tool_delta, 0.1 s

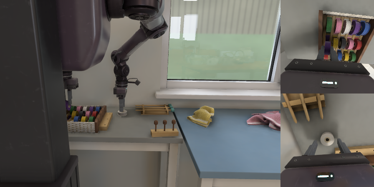R -97 368 1034, 0 100 0, -2 0 -100, 68. L -358 305 918, 0 100 0, 100 0 -1, 17. Camera 411, 0 27 96, 100 -1 0

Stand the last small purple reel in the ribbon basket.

R500500502500500500500 L500500507500500500483
